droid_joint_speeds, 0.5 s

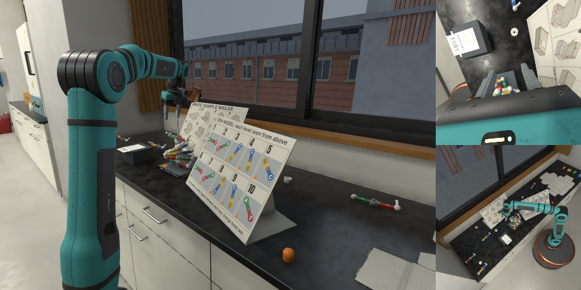R joints -41 7 85 14 78 125, 559 507 1029, -3 28 -96, 100 9 0, 54. Base. Camera 21 -566 1231, 58 76 -28, 80 -61 -1

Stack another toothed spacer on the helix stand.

[-0.11, 0.25, 0.06, 0.10, -0.40, 0.03, 0.51, 0.000, 0.000, 0.000]
